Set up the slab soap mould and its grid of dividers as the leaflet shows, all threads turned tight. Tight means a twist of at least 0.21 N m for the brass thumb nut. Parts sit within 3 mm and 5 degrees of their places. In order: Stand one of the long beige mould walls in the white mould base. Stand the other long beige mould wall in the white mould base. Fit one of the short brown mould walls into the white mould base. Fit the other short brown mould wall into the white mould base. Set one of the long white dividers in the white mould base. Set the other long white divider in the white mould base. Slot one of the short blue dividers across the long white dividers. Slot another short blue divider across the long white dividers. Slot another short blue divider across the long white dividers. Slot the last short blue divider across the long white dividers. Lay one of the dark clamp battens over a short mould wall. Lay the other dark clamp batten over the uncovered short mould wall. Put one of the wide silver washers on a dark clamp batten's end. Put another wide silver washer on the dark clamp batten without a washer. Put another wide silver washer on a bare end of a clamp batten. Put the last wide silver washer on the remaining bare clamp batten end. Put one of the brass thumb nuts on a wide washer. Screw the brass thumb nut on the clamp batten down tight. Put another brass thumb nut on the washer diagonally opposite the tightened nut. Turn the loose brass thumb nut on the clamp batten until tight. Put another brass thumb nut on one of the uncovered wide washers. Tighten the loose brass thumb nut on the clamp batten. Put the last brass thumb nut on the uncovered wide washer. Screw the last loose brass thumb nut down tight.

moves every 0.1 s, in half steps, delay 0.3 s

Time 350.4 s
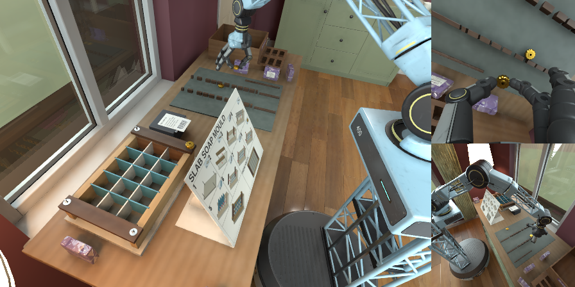C546 R540654538499600500401500488024t500475675i530599675m500522678r470597675e589517455

R439488406500464500500
R438486404500464500500
R440484408500462500500
R440486410499462498500
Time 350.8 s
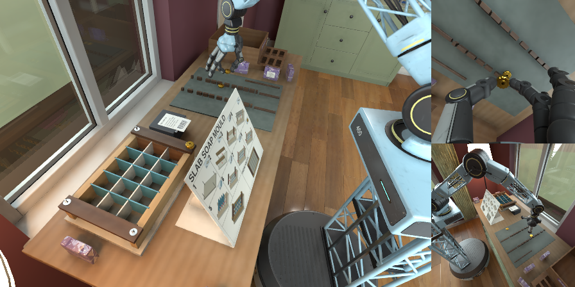C546 R528651521500600501406500466024t500475675i530598675m500522678r470595676e586511449

R441488412499462498500
R442488414498462501500
R443488415498462501500
R445486419500462500500
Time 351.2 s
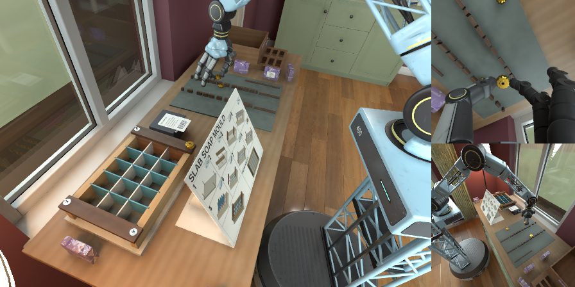C546 R514648499500600501421501439024t500475675i530597676m500522678r470595676e580503439

R445488419499462498500
R445488419500462500500
R448490419500462500500
R448488419500462500500
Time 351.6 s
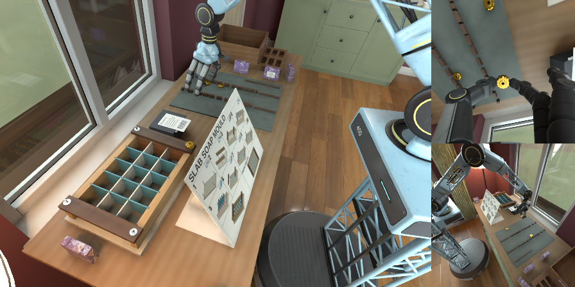C546 R503645481500600501441501420024t500475675i530597676m500522678r470595676e576500433

R447488422498462501500
R449488424498462501500
R449488424500462500500
R447488422500462500500
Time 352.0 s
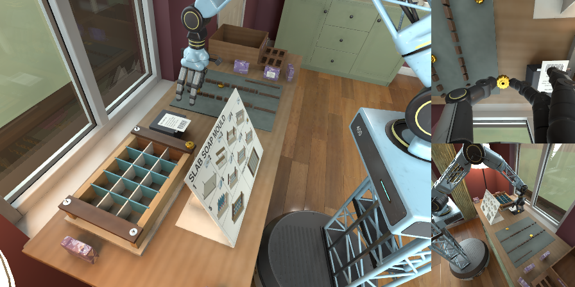C546 R491643464500600501465501406024t500475675i530597676m500522678r470595676e572499427

R447488422500462500500
R449490424500462500500
R447488422500462500500
R449490421500462500500
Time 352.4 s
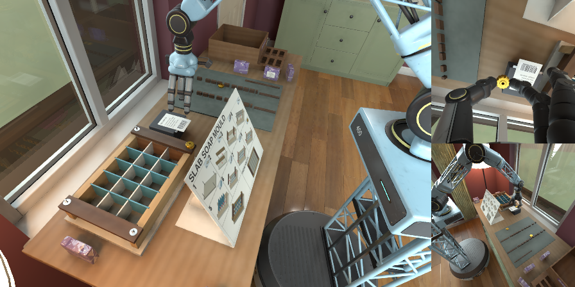C546 R481641448500600501493500400024t500475675i530597676m500522678r470595676e568499423

R449488421500462500500
R450490423500462500500
R447488422500462500500
R447488422500462500500
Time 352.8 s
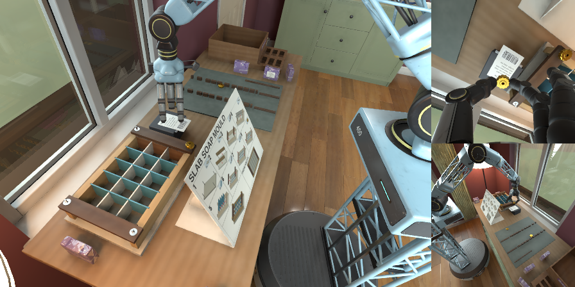C546 R470639432500600501520501402024t500475675i530597676m500522678r470595676e562501418

R446488420500462500500
R448490419500464500500
R447488418500464500500
R444486417500462500500
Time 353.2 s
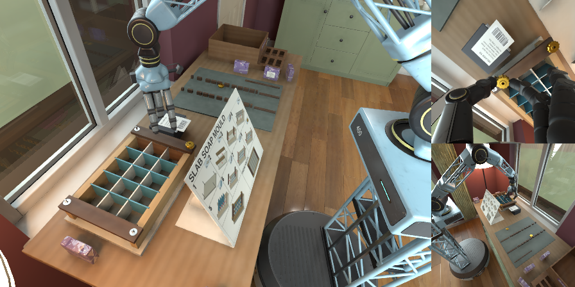C546 R459636416500600501547501412024t500475675i530597676m500522678r470595676e556504413

R443488415498462501500
R443490415501462502500
R443488413501462502500
R441486409500462500500
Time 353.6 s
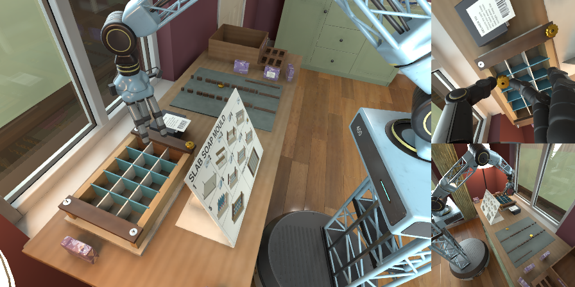C546 R448634398500600501569500428024t500475675i530597676m500522678r470595676e548509407

R438486409500462500500
R437488407500462500500
R438488404500464500500
R438486404501466502500
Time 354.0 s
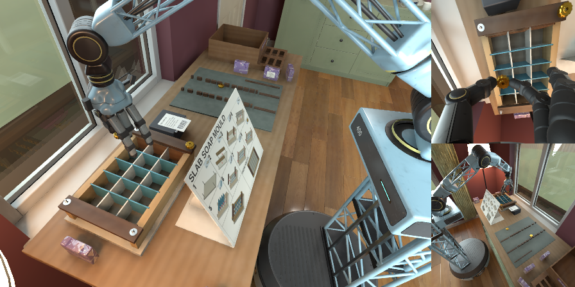C546 R436631380500600501586500450024t500475675i530597676m500522678r470595676e539517398

R439488406499466503500
R439492406499468503500
R441508412501470502500
R447534422501474502500
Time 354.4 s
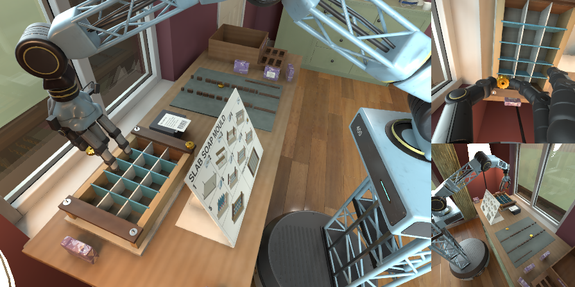C546 R423629360500600501597500474024t500475675i530597676m500522678r470595676e530528384

R460554440500478500500
R477556470500484500500
R491544490499488503500
R499526498
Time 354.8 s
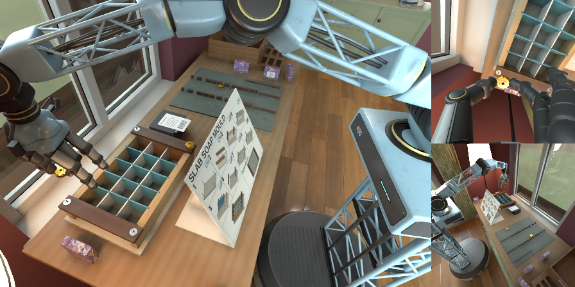C546 R411632342500600500600500495024t500475675i530597676m500522678r470595676e521545368

R500512500
R499504498500498500500
R500500500
hold
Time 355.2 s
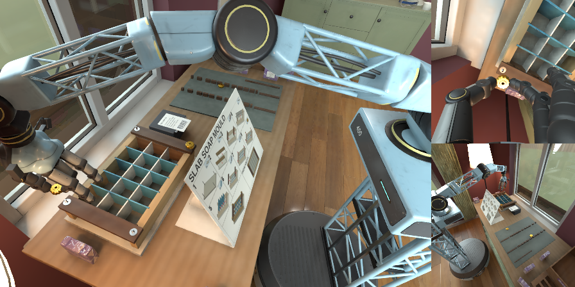C546 R410641339499600500600501502024t500475675i530597676m500522678r470595676e520549367

hold
hold
R500508500
R500516500
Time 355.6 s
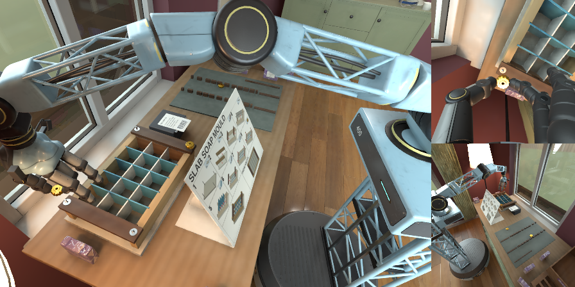C546 R409641339499600500600501503024t500475675i530597676m500522678r470595676e520549367

R499530503
R498538504
R499538503
R500528500
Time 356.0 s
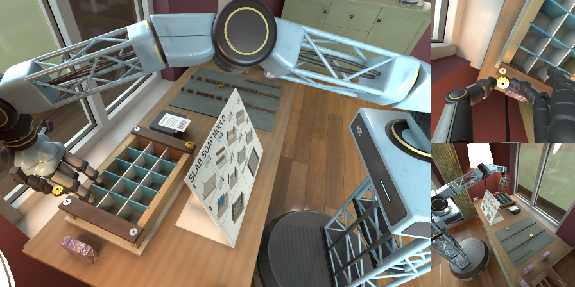C546 R409643339500600500600500503024t500475675i530597676m500522678r470595676e520550367

R500514500500502500500
hold
hold
hold
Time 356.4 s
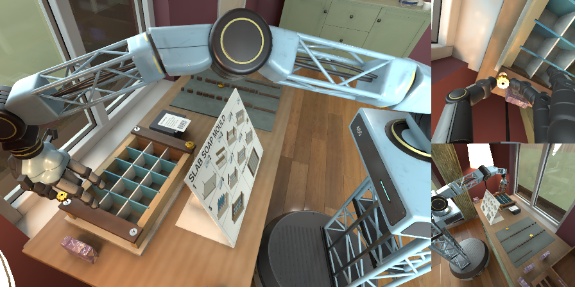C546 R409650340500600500600500503024t500475675i530597676m500522678r470595676e519555367

hold
R500502500
R500504500
R500508500
R500510500
R501512502
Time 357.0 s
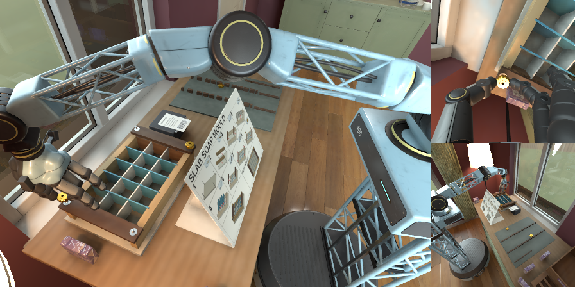C546 R409651340500600500600500502024t500475675i530597676m500522678r470595676e519555367

R501512502
R501512502
R500508500
R501498502
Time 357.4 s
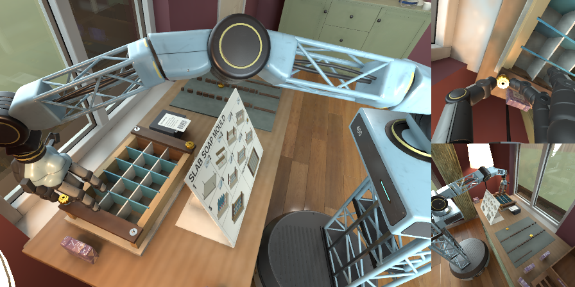C546 R409653340500600500600500502024t500475675i530597676m500522677r470595676e519556367

hold
R501498502
hold
hold
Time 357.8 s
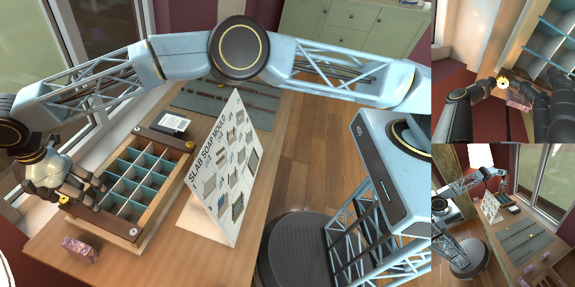C546 R409654340500600500600500502024t500475675i530597676m500522677r470595676e518557366

hold
R501498502500534500500
R500500500499570498500e504488473
R502500499499588498500e501480456
R502498499500590500500e501476451
R501498502500588500500
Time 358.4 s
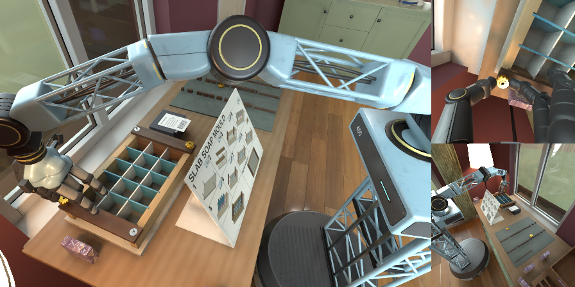C546 R409654340500600500598500479024t500475675i530597676m500522677r470595676e518556364

R503498501500588500500
R501498502500588500500
R503498501500588500500
R502498499500588500500
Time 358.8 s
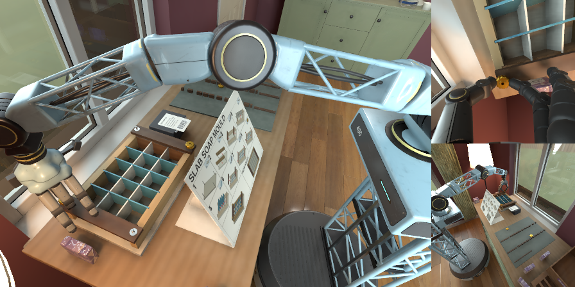C546 R409654340500600500565500424024t500475675i530597676m500522677r470595676e519553357

R503498501500588500500
R503500501500588500500
R502500499500588500500
R502500499500588500500
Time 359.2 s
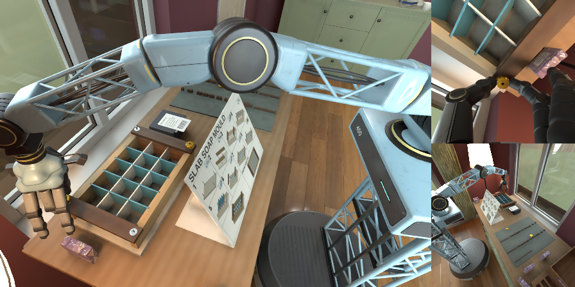C546 R409654340500600500515500401024t500475675i530597676m500522677r470595676e519552355

R502500499500588500500
R502498499499588498500
R502500499499588498500
R502500499500588500500
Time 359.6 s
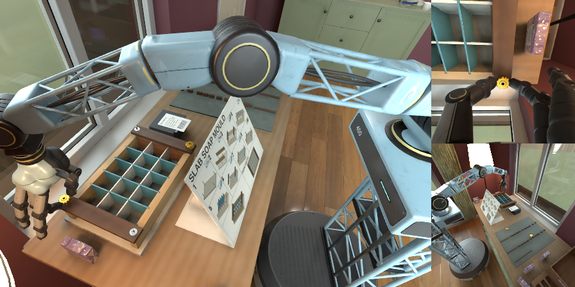C546 R409654340500600500446500416024t500475675i530597676m500522677r470595676e519551352

R503498498500588500500
R503500498500588500500
R502500499500588500500
R502500499500588500500
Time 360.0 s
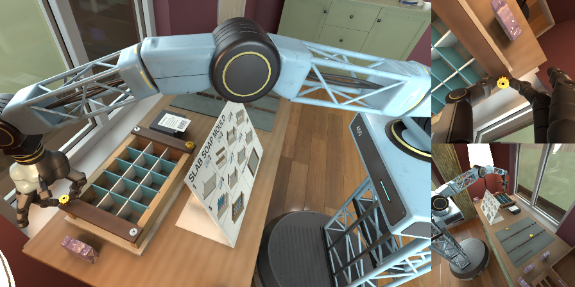C546 R409654340500600500406500465024t500475675i530597676m500522677r470595676e520552349

R501500497500588500500
R502500499500588500500
R502500499500588500500
R501500497498588501500
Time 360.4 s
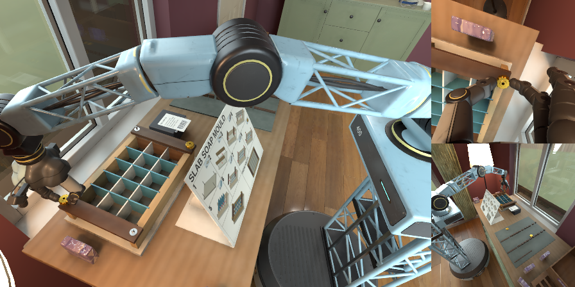C546 R409654340500600500404500528024t500475675i530597676m500522677r470595676e520552346

R501500497498588501500
R501500497500588500500
R502500499499588498500
R502500499500588500500
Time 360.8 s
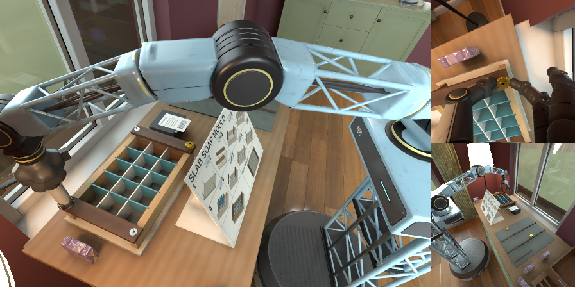C546 R409654340500600500440500580024t500476675i530597676m500523677r470595676e520552344

R502500499500586500500
R501500497500586500500
R500500500500588500500
R502500499500588500500e503510472
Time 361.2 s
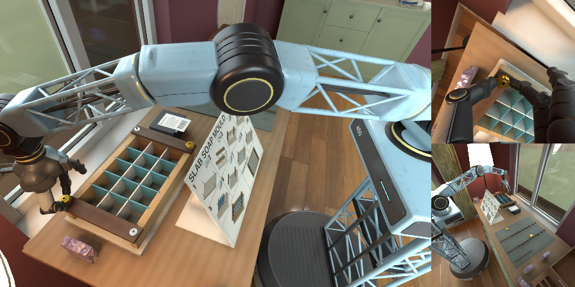C546 R409654340500600500492500600024t500476675i530597676m500523677r470595676e520553342

R502502499500588500500e503520457
R502502499500590500500e507524449
R502502499500594500500e506530452
R502502499500596500500e508534454
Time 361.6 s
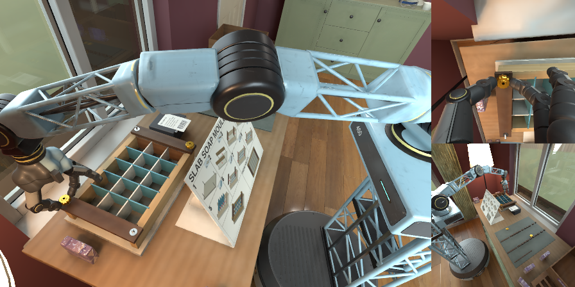C546 R409654340501600500553499585024t500476675i530597676m500523677r470595676e520554338

R502502499500596500500e505540458
R502502499500576500500e505536468
R502502499500540500500
hold
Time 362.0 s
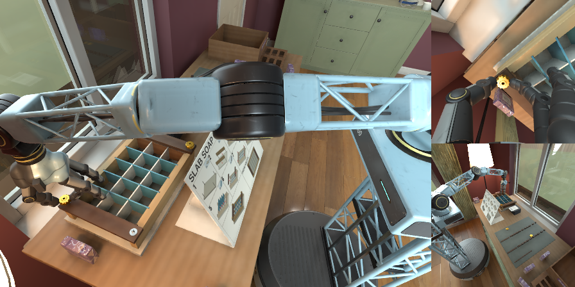C546 R409654340500600500597500524024t500475675i530597676m500522677r470595676e522562327

hold
R502502499500494500500t500508498i500499500m500487496
R502502499500484500500t500503499m500495498
R502502499500454500500t500499500i500501500m500501500e500482510
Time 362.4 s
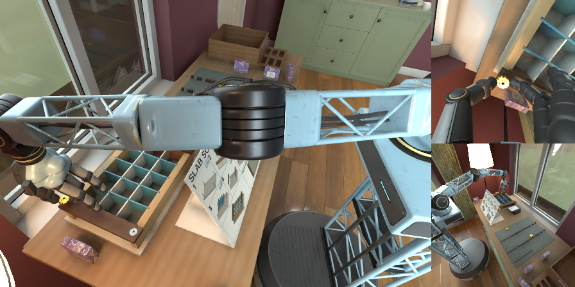C546 R409654340500600500600500506024t500475675i530597676m500522677r470595676e522565325

R502502499499424498500i500501500e499468530
R502500499499406498500m500501500e496460544
R501500502500402500500t500499500e494462545
R501498502500404500500t500498500m500502500e495466547
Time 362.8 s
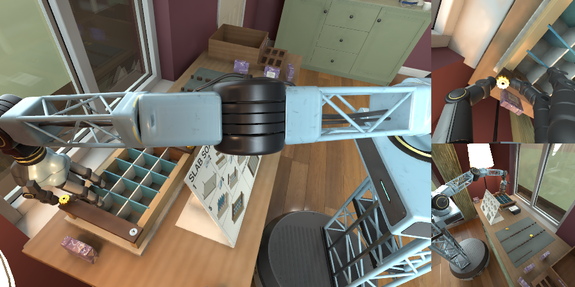C546 R409654340500600500594500535027t500473675i530598676m500524677r470595676e522561327

R500498500500408500500t500497500m500502500e497472550
R498498501500412500500m500502500
R498498501500414500500i500510494m500502500r500511494e498490530
R502500499500414500500i500516491r500519489
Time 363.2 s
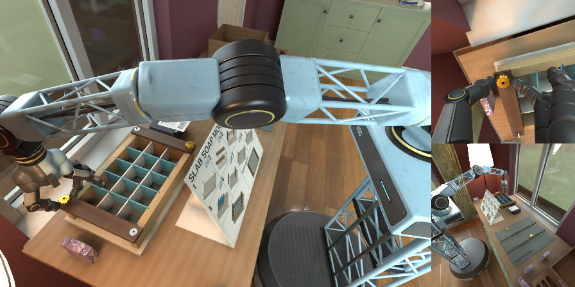C546 R409655340501600500549499587030t500472676i530597676m500525677r470595676e521555337

R500498500500414500500t500499500i500516490r500520488
R501498502500414500500i500514490m500501500r500518488
R500500500500412500500i500506495r500512491
R500500500500412500500i500507495r500508494
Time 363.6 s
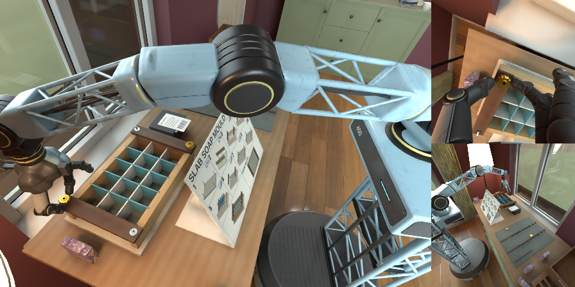C546 R409654339500600500496500600034t500470676i530610669m500527677r470608669e520553341

R500500500500414500500i500506495
R500498500500414500500r500502498
R501498502499414498500i500507494
R501500502499414498500r500501499
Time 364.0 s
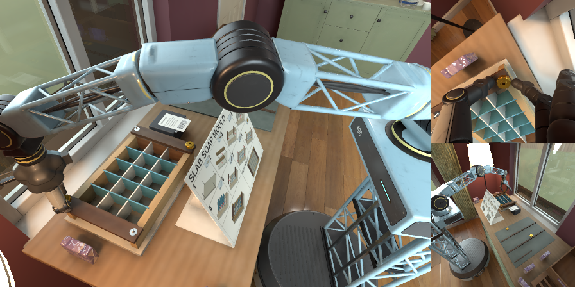C546 R409654340500600501432500573035t500470676i530618663m500528677r470624658e520552344

R501502502500412500500r500504496
R500500500500410500500
R500498500500410500500
R500500500500412500500r500503498
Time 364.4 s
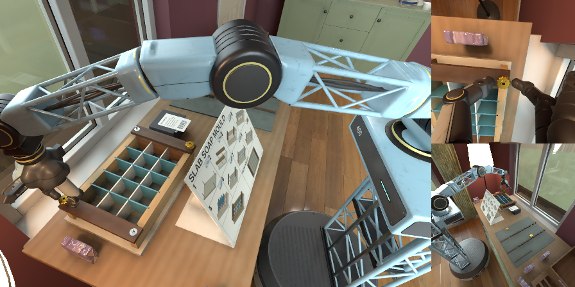C546 R409655340500600500402500518035t500470676i530624657m500528677r470622660e520552347

R500500500500412500500
R501498502500412500500
R501500502500414500500
R500500500500414500500
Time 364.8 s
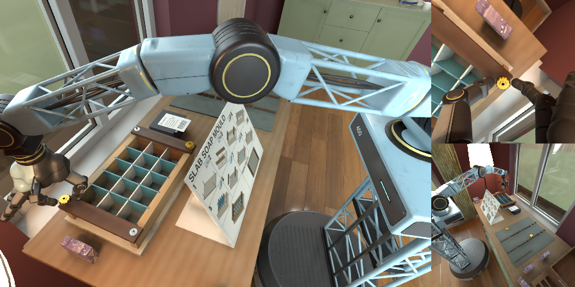C546 R409654339500600500411500454035t500470676i530624657m500528677r470623658e519552350

R502500499500414500500
R500500500500414500500
R500498500500414500500
R500498500500412500500
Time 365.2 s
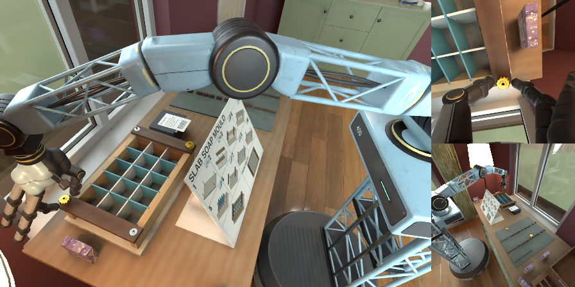C546 R409654339500600500455500410035t500470676i530624657m500528677r470625657e519552353

R500500500500412500500
R501500502501414502500
R500500500501414502500
R500498500500414500500
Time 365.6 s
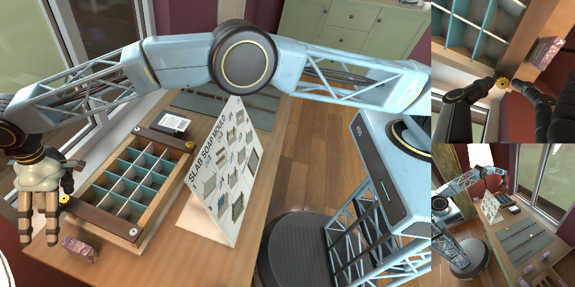C546 R409654339501600500510500400035t500470676i530624657m500528677r470625657e519552355

R500500500502412499500
R498500501502412499500
R500500500500412500500e499514530
R500502500500412500500e498522547
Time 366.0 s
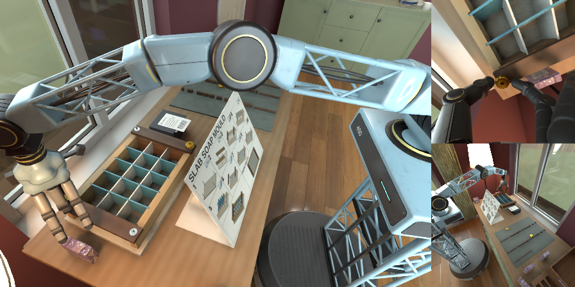C546 R409654340500600500573500431035t500470676i530624657m500528677r470625657e519553358

R501502502500410500500e496530551
R500498500500434500500
R500500500500470500500
hold
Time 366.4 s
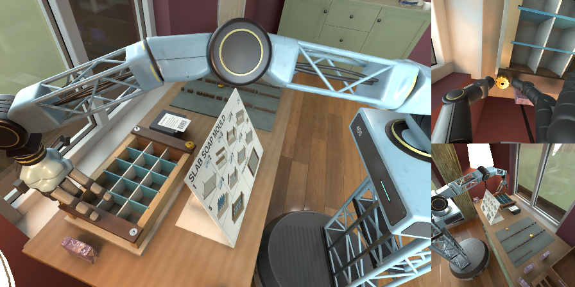C546 R409654340500600500599500490035t500470676i530624657m500528677r470625657e518557365

hold
R500500500500504500500
R502498499500514500500t500504500m500497500
R502500499500544500500e501490487
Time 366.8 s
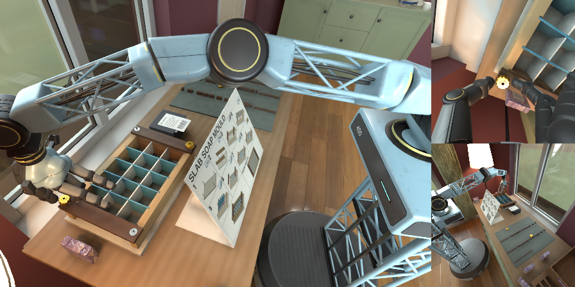C546 R409654340500600500600500503035t500470676i530624657m500528677r470625657e518558367

R502500499500576500500t500504500m500496500e502478467
R500500500500590500500t500499500m500496500e504474452
R500498500500590500500t500499500m500496501e503480454
R498498501498588501500m500496501
